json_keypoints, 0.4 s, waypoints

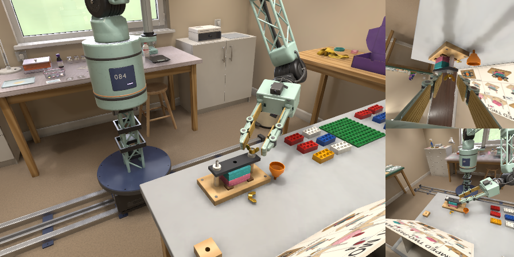R 942 178 108, 47 -82 -34, 87 49 1, 50. Camera 1393 -244 500, -78 39 -49, 46 89 -3
{"arm": {"points": [885.7, 276.3, 149.0, 911.6, 161.1, 108.2, 972.1, 195.6, 108.6]}}

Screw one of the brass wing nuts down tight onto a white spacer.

{"arm": {"points": [902.0, 246.4, 210.1, 909.5, 161.8, 118.4, 970.3, 195.7, 118.6]}}
